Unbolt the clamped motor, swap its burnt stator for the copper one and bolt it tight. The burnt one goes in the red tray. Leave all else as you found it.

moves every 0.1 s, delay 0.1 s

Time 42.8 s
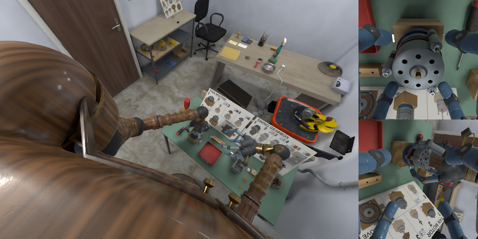C561 R578711324432562539497444583116t500432679i567500679m500568679r433500679e559675217 L535749363500600500400500493114t500567679i566500679m500434679r433500678e439661328

Lt500495500i495500500m500505500r505500500
Lt500495500i495500500m500505500r505500500
Lt500495500i495500500m500505500
Lt500495500i495500500m500505500r504500500
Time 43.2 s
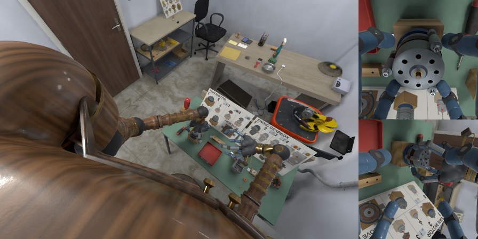C561 R578711324432562539497444583116t500432679i567500679m500568679r433500679e559675217 L535749363500600500400500493100t500560679i560500679m500440679r439500678e439661328

Lt500495500i495500500m500505500r504500500
Lt500501500i495500500m500505500r504500500
Li495500500m500505500r504500500
Li495500500m500505500r499500500
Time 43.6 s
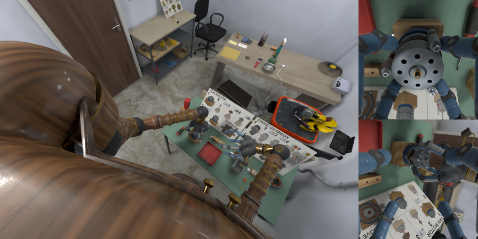C561 R578711324432562539497444583116t500432679i567500679m500568679r433500679e559675217 L535749363500600500400500493090t500555679i554500679m500446679r443500679e439661328

Li495500500m500505500
Li495500500m500505500
Li500499500m500505500
Lt500496499i494499498m500505498r506500499
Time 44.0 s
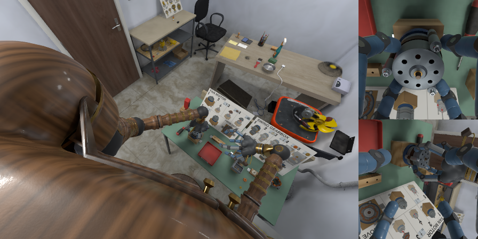C561 R578711324432562539497444583116t500432679i567500679m500568679r433500679e559675217 L535749363500600500400500493088t500558679i550501679m500451679r442500679e439661328

Lt500488497i483499494m500516494r518500496
Lt500480495i472500490m500526490r528500492
Lt500481495i470500488m500528489r529499491
hold
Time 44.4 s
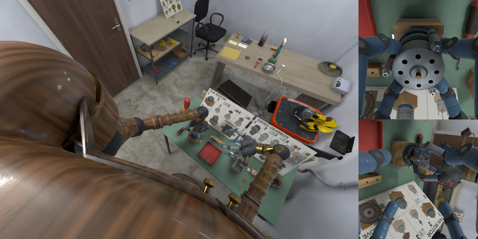C561 R578711324432562539497444583116t500432679i567500679m500568679r433500679e559675217 L535749363500600500400500493076t500550677i548499678m499454678r454505676e439661328

Li470501488
L499496499
L499492499
L499489498
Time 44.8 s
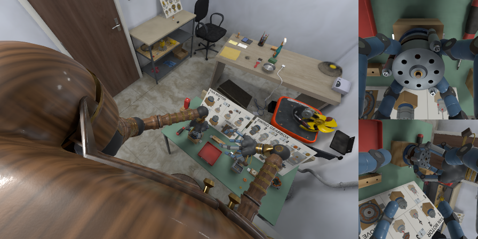C561 R578711323432562539497444583116t500432679i567500679m500568679r433500679e559675217 L535748363500600500400500493075t500549677i548499678m499454678r454506676e438661328

L500488498
L500485499
L500482500
L499474500
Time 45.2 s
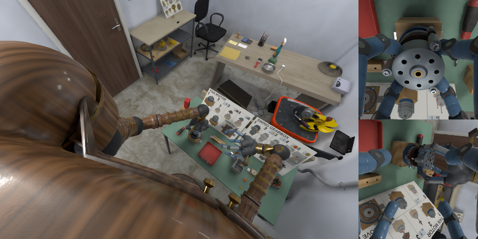C561 R578711324432562539497444583116t500432679i567500679m500568679r433500679e559675217 L535743363500600500400500493075t500549677i548499678m499454678r454506676e437660329

L499464499i470502488r519493493
L490463504e489492510
L474473514e479490509
L461485523e471490505
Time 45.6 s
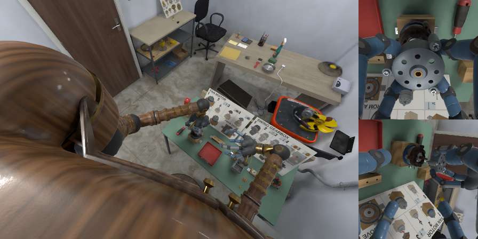C561 R578711324431561539497444583116t500432679i567500679m500568679r433500679e559675217 L532729364500600501400500493075t500549677i548499678m499454678r454506676e434658331

L455494525
L453498526
L453499526
L454499526
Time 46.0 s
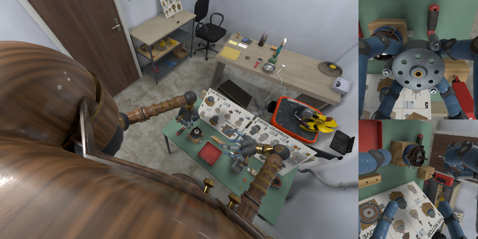C561 R578711323432562539497444583116t500432679i567500679m500568679r433500679e559675216 L513727376500600500400500493075t500549677i548499678m499454678r454506676e420654331

L455499525
L455498525r519492493
L455497525
L455497526
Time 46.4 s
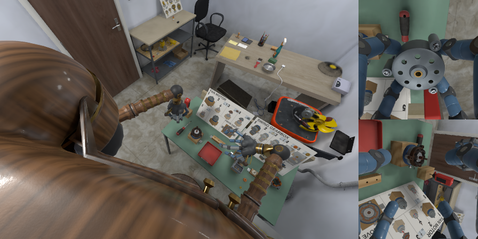C561 R578711324432562539497444583116t500432679i567500679m500568679r433500679e559675217 L493727388500600500400500493075t500549677i548499678m499454678r454506676e408649330

L455497525
L454496525
L455495525
L455494525
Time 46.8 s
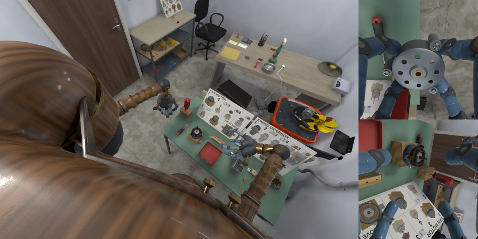C561 R579711323432562539497444583116t500432679i567500679m500568679r433500679e559675216 L473726399500600500400500493075t500549677i548499678m499454678r454506676e398644329

L455494525e483484504
L457494524e485484505
L462494521e489487505
L471495516e493491504
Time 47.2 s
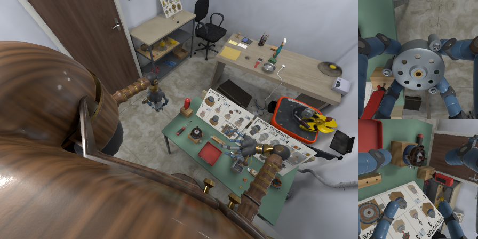C561 R579711323432562539497444583116t500432679i567500679m500568679r433500679e560675216 L454724411500600500400500493075t500549677i548499678m499454678r454506676e390637330

L480496511i470503488m502527489r519491493e495494503
L489497505e498496502
hold
L499498499
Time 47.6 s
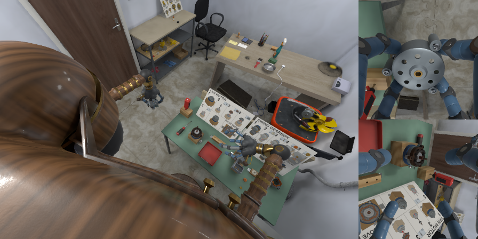C561 R579711323432562539497444583116t500432679i567500679m500568679r433500679e560675216 L446723415500600500400500493075t500549677i548499678m500454678r454505676e388634330

hold
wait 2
L501498498
hold
L501498497
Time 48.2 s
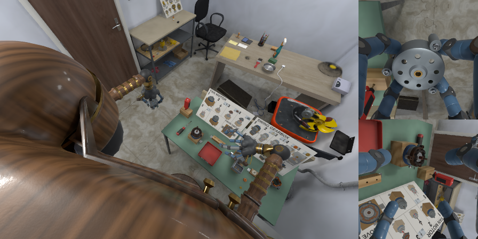C561 R579711323432562539497444583116t500432679i567500679m500568679r433500679e560675216 L446723415500600500400500493075t500549677i548499678m500454678r454505676e388634330

hold
hold
L501499499
hold
R500499500
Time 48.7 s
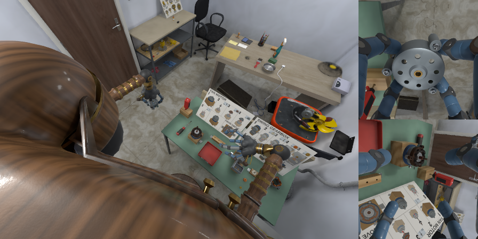C561 R579711323432562539497444583116t500432679i567500679m500568679r433500679e560675217 L446723415500600500400500493075t500549677i548499678m500454678r454505676e388634330

R498498503499499500500 L500498498
R495496507
R492494513499499500500
R489493517498498500500
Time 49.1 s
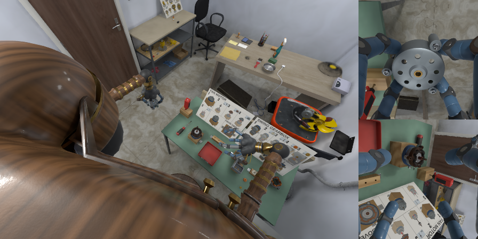C561 R578710325431562538496445584116t500432679i567500679m500568679r433500679e561675218 L446723415500600500400500493075t500549677i548499678m500454678r454505676e388634330

R485492520497498500500
R482490524496498499500 Li470501488m500527489r519491493
R479489526495498498500
R477489527495498498500e517496522
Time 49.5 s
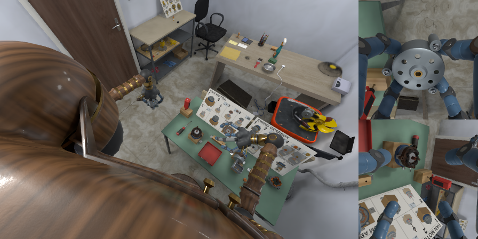C561 R571707335431564533494449586116t500432679i567500679m500568679r433500679e565674224 L446723415500600500400500493075t500549677i548499678m500454678r454505676e388634330

R473489527495497498500e519495523
R472489526494498497500e520494525
R468490525493498495500e519493527
R468491523493498494500e519491528
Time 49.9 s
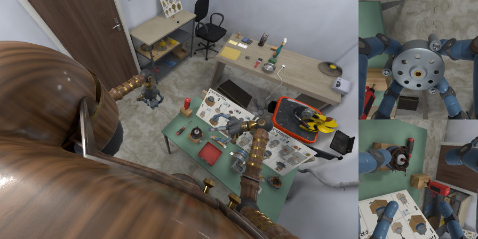C561 R560703347432569523488458590116t500432679i567500679m500568679r433500679e572672234 L446723415500600500400500493075t500549677i548499678m499454678r454505676e388634330

R467493521493498494500e519489529
R468495518493499493500e519488529
R469498514493500491500e519487529
R471501511493500490500e518485529
